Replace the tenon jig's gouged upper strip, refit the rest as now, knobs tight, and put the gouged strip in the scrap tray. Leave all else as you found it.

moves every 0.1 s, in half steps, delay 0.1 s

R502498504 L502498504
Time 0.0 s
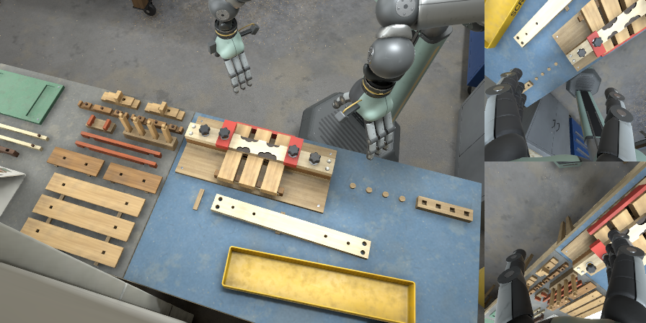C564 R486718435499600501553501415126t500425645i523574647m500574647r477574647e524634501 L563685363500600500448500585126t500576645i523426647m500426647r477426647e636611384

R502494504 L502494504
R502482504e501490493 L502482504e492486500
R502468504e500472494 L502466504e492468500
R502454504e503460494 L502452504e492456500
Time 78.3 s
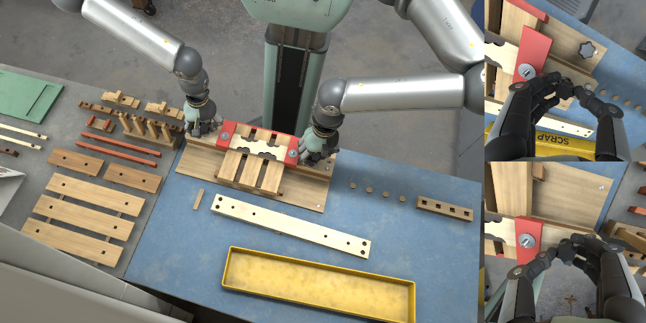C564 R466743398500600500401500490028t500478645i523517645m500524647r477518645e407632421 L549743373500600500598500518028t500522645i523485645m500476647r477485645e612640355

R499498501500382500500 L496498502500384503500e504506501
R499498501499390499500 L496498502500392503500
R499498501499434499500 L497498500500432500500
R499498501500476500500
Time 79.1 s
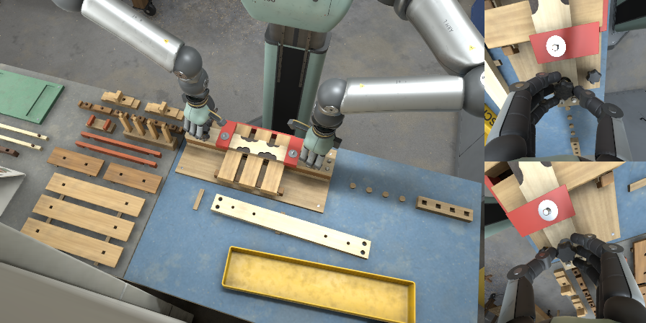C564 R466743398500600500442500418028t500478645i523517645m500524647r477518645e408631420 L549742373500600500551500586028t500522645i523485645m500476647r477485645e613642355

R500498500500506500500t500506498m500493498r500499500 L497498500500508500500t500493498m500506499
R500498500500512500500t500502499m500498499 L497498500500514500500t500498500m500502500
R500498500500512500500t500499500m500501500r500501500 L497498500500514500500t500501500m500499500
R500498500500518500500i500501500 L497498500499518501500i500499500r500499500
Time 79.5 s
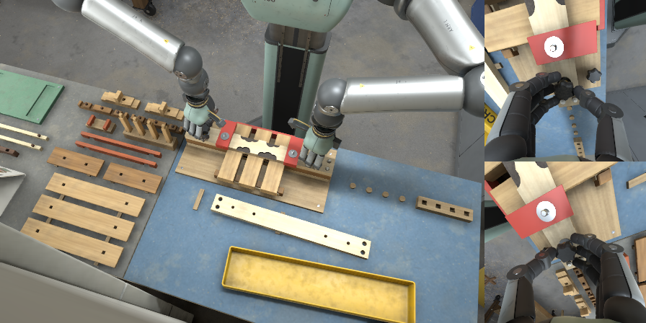C564 R466743398500600500438500422030t500477645i523517645m500524647r477518645e408632420 L549742373500600501556499583029t500523645i523485645m500476647r477485645e613642355

R499498501500554500500i500502500m500501500r500502500e497502503 L500500500499554501500t500501500i500498500m500499500r500498500
R500500503500594500500t500499500m500502500r500502500 L501500501499594499500m500498500
R501500501500612500500t500498500i500504500m500504500r500504500 L501498501500614497500t500502499i500496500m500496500r500496500e491488498
R500500500500616500500t500496499i500504500m500504500r500504500e499510501 L500498500501616499500t500504500i500492501m500495500r500492501
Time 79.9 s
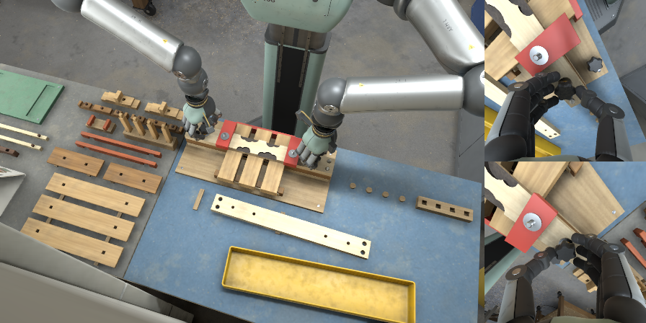C564 R466743398500600500408500461033t500475645i523519645m500526647r477520645e407633421 L548742373500600500589500546033t500525645i523483645m500474647r477483645e612642355

R500498503501616501500t500497500m500502500 L500498500500616500500t500505499i500491501m500498500r500492501
R501498501501616501500r500502500 L500498503500616500500t500505500r500493501
R502500504500618500500i500503501r500502501 L502500504501618499500t500502500m500502500e493490499
R500498503499618501500i500504501m500499500r500503501 L500500503500618500500t500499500i500498500
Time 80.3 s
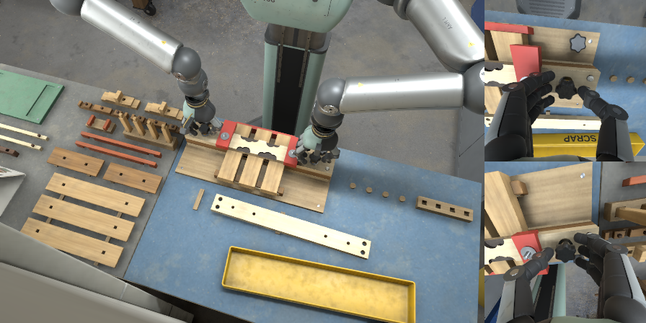C564 R466743398500600500411500546039t500472645i523522645m500528647r477523645e406635422 L548742373500600500592500461041t500530645i523475646m500471647r477475646e611639355

R500498503501616501500e500506500 L500498503500618500500e493484499
R501498501501616501500i500503501 L501498501501616499500r500499500
R501500501501618501500 L501498501500616500500
R501500501501618501500r500501500e500512500 L501500501500618500500
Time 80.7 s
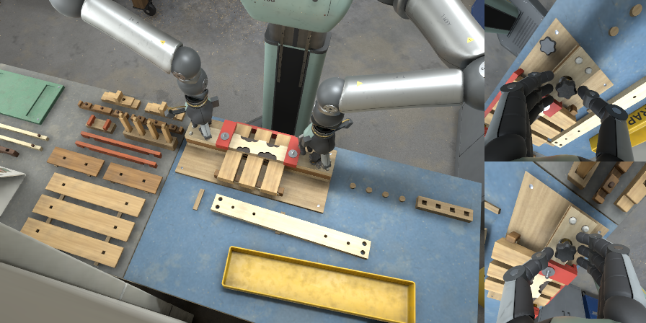C564 R465743398500600500478500598038t500472645i523526646m500528647r477526646e405637422 L548742373500600501529500404038t500529645i523474646m500473647r477474646e610636355

R501498501499616501500 L501500501499618499500e490488499
R500498503499616501500 L500498503499616499500
R500498503500618500500 L500498503500618500500e492486500
R500498503501618501500 L502500504501618499500
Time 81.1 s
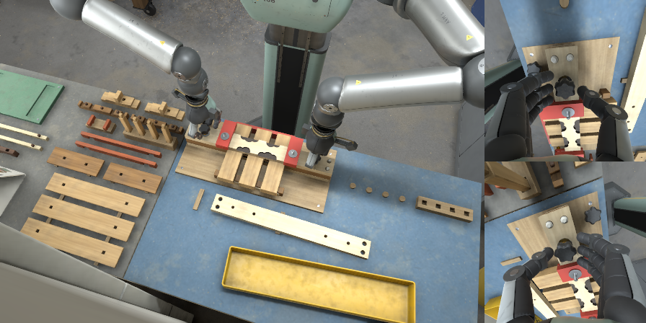C564 R465743398500600500561500579038t500472645i523527647m500528647r477527646e404640423 L548742373500600500444500417038t500529645i523473646m500473647r477473646e609634355

R501498501501616501500e497506500 L501498501501616499500
R501500501500616500500 L501498501500616500500
R501500501500618500500 L500498500500618500500
R502500504501618501500e500508500 L500500503500618500500e490486502
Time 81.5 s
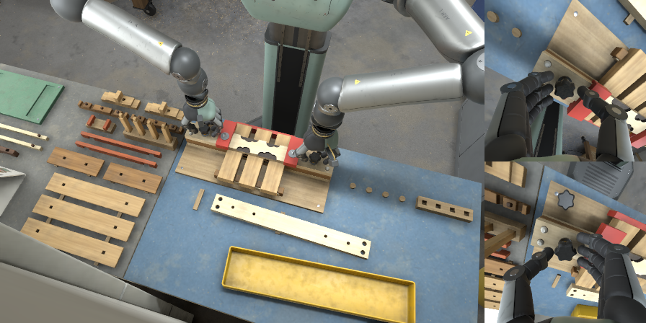C564 R465743398500600500600500503038t500472645i523527647m500528647r477527646e404642424 L548742373500600500401500490038t500529645i523473646m500473647r477473646e607630355

R501496501501616501500e505492494 L500498503500616500500
R500498503501618501500e505484494 L501498501500618500500e504508501
R501498501499616501500 L501498501500616500500
R501498501499618501500e499504501 L503500503501618499500
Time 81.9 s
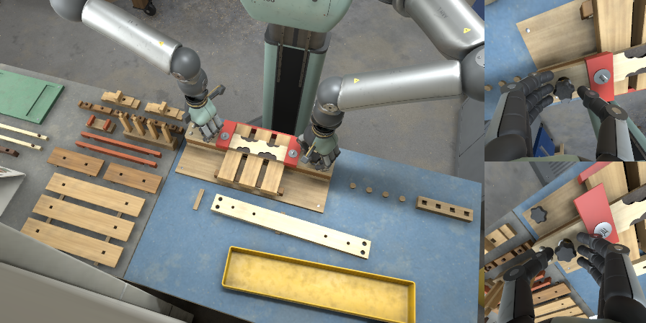C564 R465743398500600500566500425038t500472645i523527647m500528647r477527646e404641424 L548742373500600500429500570038t500529645i523473646m500473647r477473646e607629355

R501498501500616500500 L501498501499616499500
R500500503500608500500 L500498503500608500500
R500500503500568500500 L500498503500568500500
L501498501500526500500
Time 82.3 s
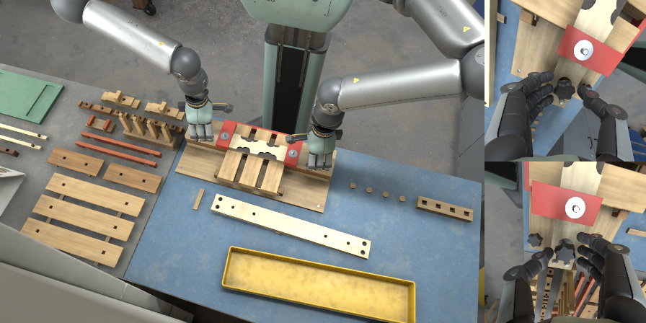C564 R465743398500600500492500400038t500472645i523527647m500528647r477527646e404643424 L548742373500600500501500600038t500529645i523473646m500473647r477473646e606628355

R501498501500504500500 L501500501
hold
hold
R500500503500492500500t500502500i500498500m500497499r500499500 L500498503500492500500t500498500i500501500m500503499r500501500
